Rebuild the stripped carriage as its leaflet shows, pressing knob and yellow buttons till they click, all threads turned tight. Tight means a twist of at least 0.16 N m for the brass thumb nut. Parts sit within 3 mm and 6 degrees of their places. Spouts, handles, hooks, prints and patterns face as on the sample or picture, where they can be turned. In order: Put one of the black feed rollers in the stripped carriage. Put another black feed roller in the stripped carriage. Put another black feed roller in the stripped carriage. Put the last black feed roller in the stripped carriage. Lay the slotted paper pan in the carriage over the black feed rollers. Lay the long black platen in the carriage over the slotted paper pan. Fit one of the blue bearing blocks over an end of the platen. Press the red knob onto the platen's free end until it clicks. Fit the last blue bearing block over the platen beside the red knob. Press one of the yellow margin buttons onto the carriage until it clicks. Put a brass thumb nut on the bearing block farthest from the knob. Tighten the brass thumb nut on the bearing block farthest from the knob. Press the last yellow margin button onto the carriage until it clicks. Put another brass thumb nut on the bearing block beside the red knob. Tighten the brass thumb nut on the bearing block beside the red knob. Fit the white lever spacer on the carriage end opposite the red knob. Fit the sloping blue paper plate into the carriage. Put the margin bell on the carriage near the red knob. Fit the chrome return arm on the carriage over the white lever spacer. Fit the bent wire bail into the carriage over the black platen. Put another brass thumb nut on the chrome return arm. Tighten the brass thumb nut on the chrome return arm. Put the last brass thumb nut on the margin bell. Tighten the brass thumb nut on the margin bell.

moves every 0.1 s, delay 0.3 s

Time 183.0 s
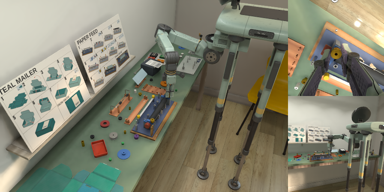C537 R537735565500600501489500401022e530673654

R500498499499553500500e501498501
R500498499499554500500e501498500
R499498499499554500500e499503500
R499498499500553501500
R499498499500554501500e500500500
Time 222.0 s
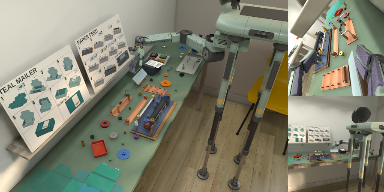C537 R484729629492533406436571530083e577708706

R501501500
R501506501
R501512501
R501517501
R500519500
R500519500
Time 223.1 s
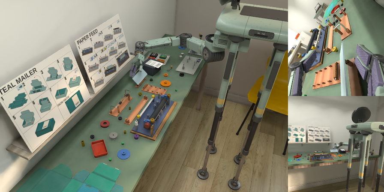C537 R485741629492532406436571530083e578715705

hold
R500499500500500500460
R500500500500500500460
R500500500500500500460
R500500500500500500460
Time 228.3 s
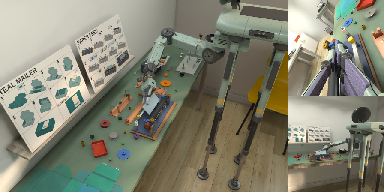C537 R502733539492533406436571530002e540694679

R500506501
R500506500
R500505500
R500505500
R500505500
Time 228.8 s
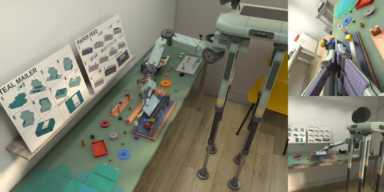C537 R502736539492532406436571530002e540696679

R500503500
hold
hold
R501500500500500500510
R501500500500500500507
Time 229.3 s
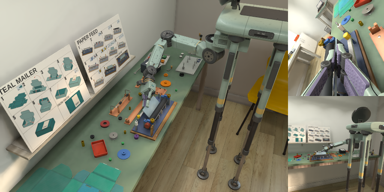C537 R502738539492533406436571530002e540698679

hold
hold
hold
hold
R494494503
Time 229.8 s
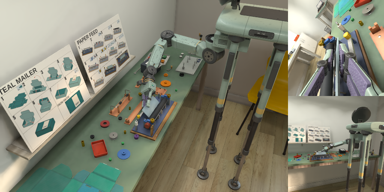C537 R503738539492533406436571530013e540698679

R487486506
R482478508
R481471510
R488463516502500500500
R496458525503500500537
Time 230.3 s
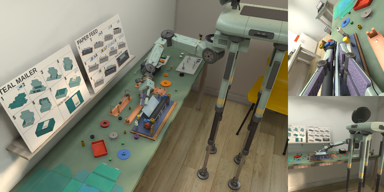C537 R498733542492533406436571530013e541696680

R505471541506500500500
R511489556508499501500
R513500564510499501500
R514505563510499501500e544487529
R514507565510499500500e546487526
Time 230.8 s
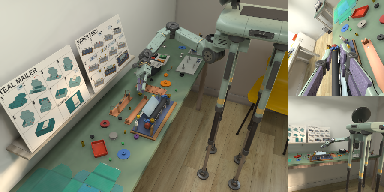C537 R497717560492541409435567536025e553683690

R514506564510498500500
R514506563510498500500
R514507563510498500500
R513507563510498500500
R513506563510498501500
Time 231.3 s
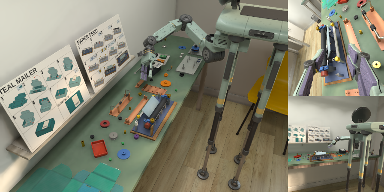C537 R504720595492557418434559547050e577677704

R514506565511498501500e537491506
R514507565511498500500e534489503
R513507563510498500500e530492502
R513507563510498500500e527494501
R513507563510498500500e524494500
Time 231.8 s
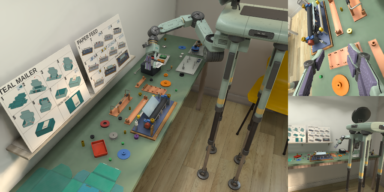C537 R512723629493571430432548555050e598673708

R514507564511498500500
R514507565511498499500
R513507563510498499500
R513508563510498500500
R513508564511498500500e511496498
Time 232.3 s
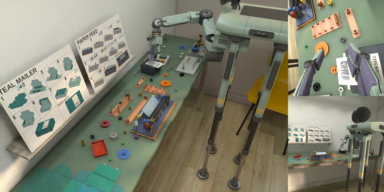C537 R519725664495583444430537561050e612670709

R514507564511498500500e508493497
R514507565511498500500
R514508565511498500500
R513508564511498499500
R513508564511498499500
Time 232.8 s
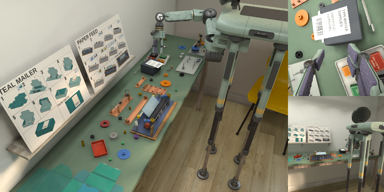C537 R526729698496591460428526565050e618669708

R513507563510498499500
R513508565511498499500
R513509563511498500500e493502501
R514510564511498500500
R513511563511498499500
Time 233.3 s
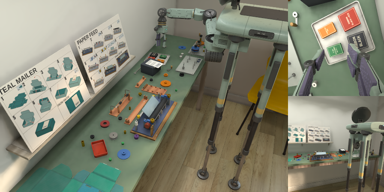C537 R534732732498597477426515566050e617671708

R512517562511498499500
R512523558510498499500
R510528546508498499500
R506531532506499500500
R502527517504499500500
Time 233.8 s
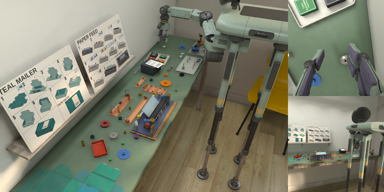C537 R541739765500600494424504565050e610676710

R500520506
R499510501
R500504500
hold
R500501500
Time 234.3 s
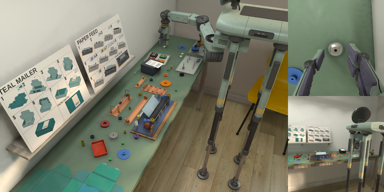C537 R542750774500600499423500564050e607683711

hold
hold
hold
R500501500
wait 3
R501506500
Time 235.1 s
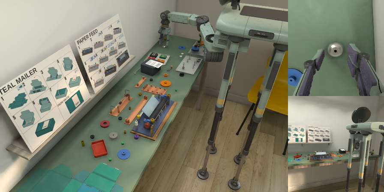C537 R542751774500600500423500564050e607683711

R501513500
R501516500
R500514500
hold
R500502500
R500500500
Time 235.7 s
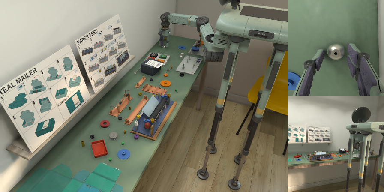C537 R543756774500600500423500564050e608686712

R500500500500500500487
hold
hold
hold
hold
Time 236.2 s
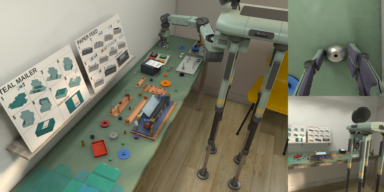C537 R543757774500600500423500564047e608686712

hold
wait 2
R500492499
R500481497
R499468487
R497462474
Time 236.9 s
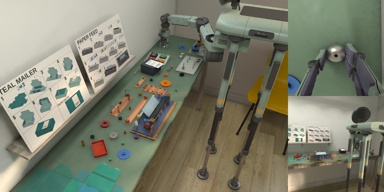C537 R543756774500600500423500564039e608686712

R495464459
R494471447
R493478439
R493484436e522483492
R493489434e519496496
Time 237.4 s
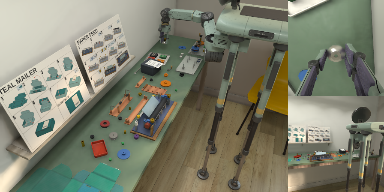C537 R541739757500600501423500564039e617672709

R493492434e514506500
R493494436e508501499
R492495436e503496498
R492496435e498505502
R492496434e493505503
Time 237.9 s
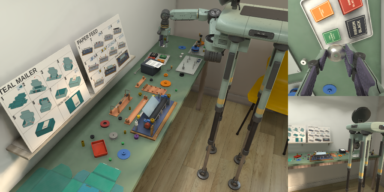C537 R537733722500600501423499564039e626668706

R493496436e488496501
R492496434e481500503
R492496435e476506505
R492497435e471501503
R493496436e467493499
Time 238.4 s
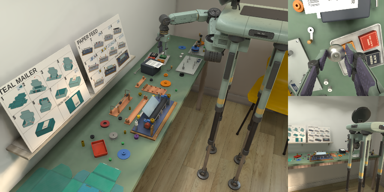C537 R534730687500600501423500564039e621668707

R493496434e458502501
R492496435e452504499
R492496435e448498493
R492496435e443502489
R492496434e440499483
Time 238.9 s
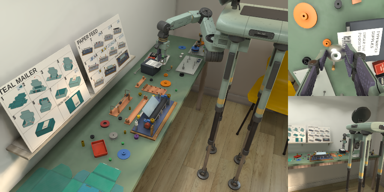C537 R530728652500600501423500564039e601667707

R492496435e440498478
R493497436e439503473
R493499435e440500465
R492502436e442504461
R492507437e444511457
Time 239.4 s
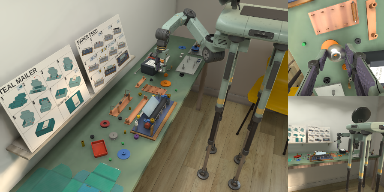C537 R526726617500600501423500564039e568667696

R493514442e453509457
R494522453
R496527468
R498525484
R498517496
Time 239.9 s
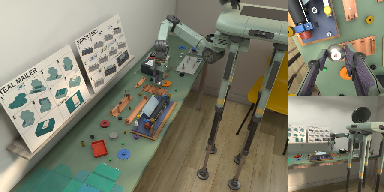C537 R523732585501600501423500564039e541669673

R499509500
hold
hold
hold
hold
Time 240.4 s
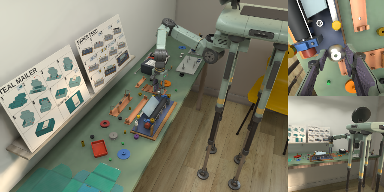C537 R522740581500600500423500564039e538672670

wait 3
R500500501
hold
R500502500
R500504500
R501506500
R501506500
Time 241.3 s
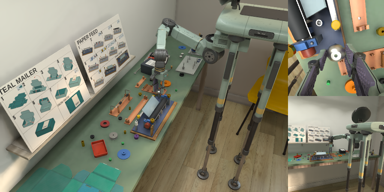C537 R522740581500600500423500564039e538672670

R500506500
R500506500
R500505500
R500505500
R500506500
